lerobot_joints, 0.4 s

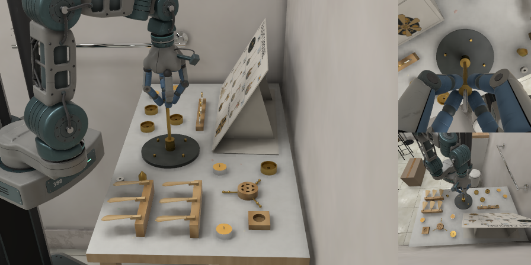R joints 7 -81 1 109 0 70 -151, 315 291 176, 0 0 -100, -71 -70 0, 17, tips 0 -17 159, 19 0 158, 0 19 158, -18 0 158. Torso joints 578. Base. Camera 1058 -693 803, -47 72 -52, 85 53 -3
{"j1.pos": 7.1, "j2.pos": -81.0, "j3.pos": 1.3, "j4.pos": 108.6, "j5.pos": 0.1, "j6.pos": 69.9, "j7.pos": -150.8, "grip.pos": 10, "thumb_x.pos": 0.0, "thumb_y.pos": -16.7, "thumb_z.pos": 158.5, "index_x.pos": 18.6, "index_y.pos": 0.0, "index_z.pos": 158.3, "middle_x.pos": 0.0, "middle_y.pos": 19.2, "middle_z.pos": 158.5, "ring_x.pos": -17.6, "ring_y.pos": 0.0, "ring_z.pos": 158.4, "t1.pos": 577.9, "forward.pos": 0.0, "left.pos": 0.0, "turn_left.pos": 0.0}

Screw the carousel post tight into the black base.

{"j1.pos": 7.2, "j2.pos": -81.4, "j3.pos": 1.1, "j4.pos": 108.6, "j5.pos": 0.4, "j6.pos": 70.1, "j7.pos": -111.4, "grip.pos": 0, "thumb_x.pos": 0.0, "thumb_y.pos": 6.3, "thumb_z.pos": 143.3, "index_x.pos": -16.6, "index_y.pos": 0.0, "index_z.pos": 133.8, "middle_x.pos": 0.0, "middle_y.pos": -16.5, "middle_z.pos": 133.9, "ring_x.pos": 16.1, "ring_y.pos": 0.0, "ring_z.pos": 134.2, "t1.pos": 577.3, "forward.pos": 0.1, "left.pos": 0.0, "turn_left.pos": 0.0}
